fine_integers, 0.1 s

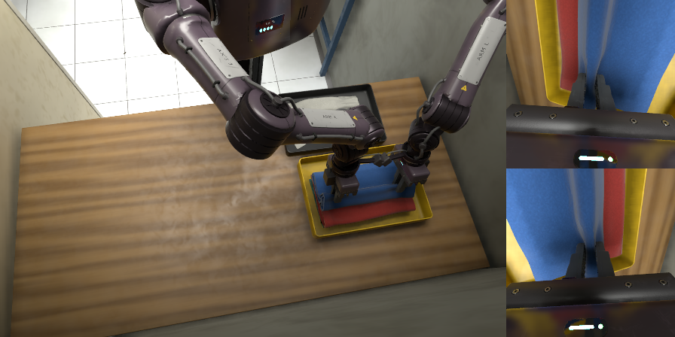R 480 39 78, 33 -9 -94, 90 -26 34, 14. L 531 216 78, 33 -9 -94, -90 25 -34, 13. Base. Camera 588 -308 1012, -28 17 -94, 43 90 3
47988,3886,7768,22735,17178,3086,1403,53075,21618,7822,-17532,23108,-4048,1345,0,0,0

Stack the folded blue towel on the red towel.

48038,3888,7765,22733,17168,3099,5203,53083,21613,7827,-17524,23097,-4064,5245,-13,-11,4
